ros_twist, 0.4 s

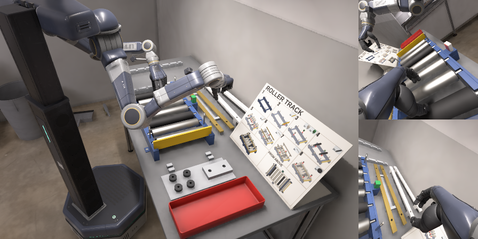R 362 -553 231, 25 5 -97, 95 17 25, 30, tips 15 24 124, 24 69 126, 6 69 125, -10 40 65, -21 39 59. L 367 -173 101, -7 -8 -99, 44 89 -10, 63, tips 15 -9 124, 23 -85 125, 7 -87 125, -10 -40 66, -21 -39 59. Base. Camera -445 -994 794, 61 50 -61, 63 -78 -1

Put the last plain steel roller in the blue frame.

right_twist: {linear: {x: 0.000, y: 0.001, z: 0.001}, angular: {x: 0.00, y: 0.00, z: 0.00}}
right_gripper: {position: 0.030}
right_thumb: {thumb_x: 0.000, thumb_y: 0.000, thumb_z: 0.000}
right_index: {index_x: 0.000, index_y: 0.000, index_z: 0.000}
right_middle: {middle_x: 0.000, middle_y: 0.000, middle_z: 0.000}
right_ring: {ring_x: 0.000, ring_y: 0.000, ring_z: 0.000}
right_little: {little_x: 0.000, little_y: 0.000, little_z: 0.000}
left_twist: {linear: {x: 0.022, y: 0.161, z: 0.004}, angular: {x: 0.07, y: -0.01, z: 0.72}}
left_gripper: {position: 0.062}
left_thumb: {thumb_x: 0.000, thumb_y: 0.000, thumb_z: 0.000}
left_index: {index_x: 0.000, index_y: 0.000, index_z: 0.000}
left_middle: {middle_x: 0.000, middle_y: 0.003, middle_z: 0.000}
left_ring: {ring_x: 0.000, ring_y: 0.000, ring_z: 0.000}
left_little: {little_x: 0.000, little_y: 0.000, little_z: 0.000}
cmd_vel: {linear: {x: 0.000, y: 0.000}, angular: {z: 0.000}}
